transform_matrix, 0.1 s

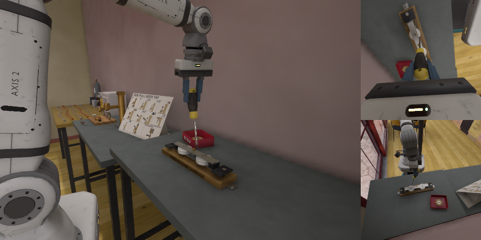R 489 124 1099, 2 14 -99, -100 2 -2, 32. Camera 220 -402 1170, 39 89 -24, 92 -40 0
matrix: -0.015 -1.000 0.022 0.489 -0.990 0.018 0.142 0.124 -0.142 -0.020 -0.990 1.099; gripper: 0.032

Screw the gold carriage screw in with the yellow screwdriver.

matrix: -0.034 -0.999 0.017 0.502 -0.952 0.038 0.304 0.127 -0.304 -0.006 -0.953 1.103; gripper: 0.030
